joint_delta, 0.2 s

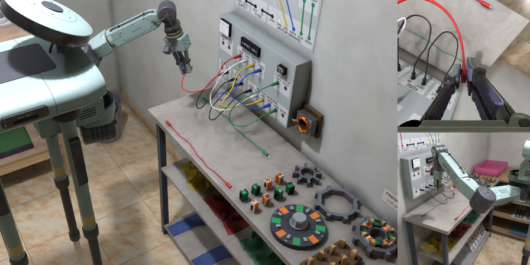R joints -79 96 62 102 -106 -99 -55, 682 180 215, 23 -17 -96, -41 87 -26, 10. Torso joints 610. Base. Camera -186 -1264 1223, 42 66 -62, 85 -53 1

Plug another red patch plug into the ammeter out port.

R586577531398500486622490 B500500500
